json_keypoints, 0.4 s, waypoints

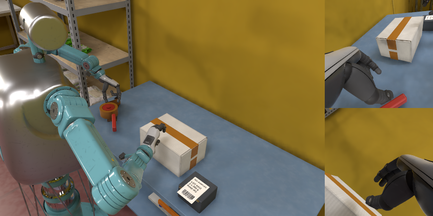R 405 -258 965, 74 34 -57, 52 23 82, 35, tips 15 22 125, 21 72 125, 4 72 125. L 394 137 947, -23 -36 -91, -85 53 0, 29, tips 16 -17 124, 15 -77 126, 6 -44 74. Base. Camera -137 -955 1707, 52 65 -56, 79 -61 2
{"right": {"points": [315.9, -299.2, 1034.0, 390.8, -264.7, 942.5, 419.7, -251.8, 987.7], "thumb": [15.4, 21.9, 124.8], "index": [21.3, 72.0, 125.2], "middle": [4.1, 72.1, 125.0]}, "left": {"points": [421.2, 180.1, 1055.3, 373.2, 150.2, 946.7, 414.4, 124.4, 946.5], "thumb": [15.8, -16.8, 124.3], "index": [15.4, -76.9, 125.6], "middle": [5.8, -44.0, 73.6]}, "base": [0.0, 0.0, 0.000]}

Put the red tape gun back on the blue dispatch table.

{"right": {"points": [315.8, -299.5, 1034.0, 390.4, -265.2, 942.1, 419.9, -252.0, 988.2], "thumb": [15.6, 21.6, 124.8], "index": [21.3, 72.5, 125.9], "middle": [4.1, 72.3, 125.1]}, "left": {"points": [408.4, 174.7, 931.6, 363.3, 141.4, 822.7, 406.1, 118.5, 822.8], "thumb": [15.6, -16.5, 124.3], "index": [15.4, -76.5, 125.6], "middle": [5.8, -44.1, 73.7]}}
